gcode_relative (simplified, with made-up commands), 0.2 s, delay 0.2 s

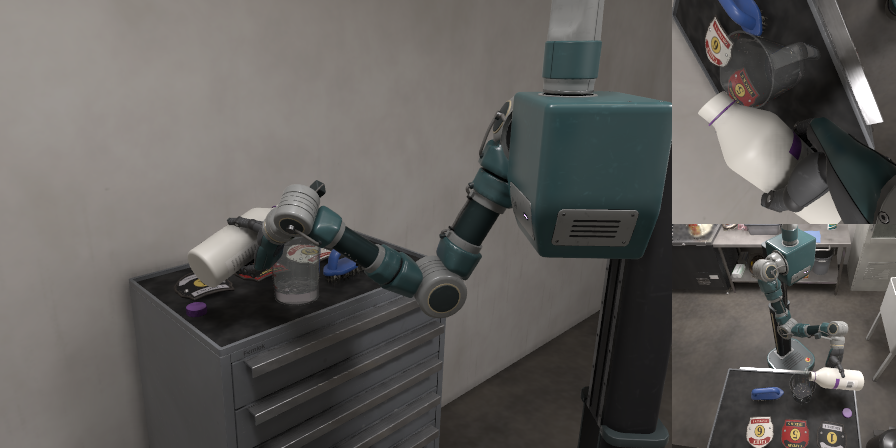R 608 -219 177, 87 -49 -6, -21 -26 -94, 77, tips 17 2 124, 21 93 125, 4 93 125, -13 94 121, -28 91 109. Camera 318 859 557, 8 -95 -30, -100 -8 -1

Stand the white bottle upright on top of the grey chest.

G91 G1 X-0.4 Y-0.7 Z-0.7 A-0.8 B0.7 C0.0 S61.9
